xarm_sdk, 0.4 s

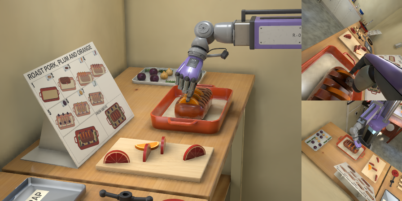R 540 271 92, 18 4 -98, -20 98 1, 0, tips 15 38 122, 16 59 122, 6 33 73, -8 28 67, -17 31 59. Base. Camera -222 1684 648, 51 -79 -33, -84 -54 -2
arm.set_servo_cartesian([539.6, 270.6, 91.8, 179.6, 10.8, -168.7])
arm.set_gripper_position(0)
arm.move_thumb(14.9, 38.1, 121.8)
arm.move_index(16.2, 59.1, 121.6)
arm.move_middle(6.5, 32.7, 73.2)
arm.move_ring(-7.8, 28.4, 67.3)
arm.move_little(-17.3, 30.7, 59.0)
base.move(0.0, 0.0, 0.0)

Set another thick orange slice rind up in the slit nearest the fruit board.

arm.set_servo_cartesian([540.1, 270.7, 94.6, 179.6, 10.8, -168.7])
arm.set_gripper_position(5)
arm.move_thumb(15.1, 31.6, 121.7)
arm.move_index(15.8, 64.4, 122.6)
arm.move_middle(6.5, 32.7, 74.2)
arm.move_ring(-7.7, 28.4, 68.1)
arm.move_little(-17.2, 30.6, 60.2)
base.move(-0.2, 0.0, 0.0)
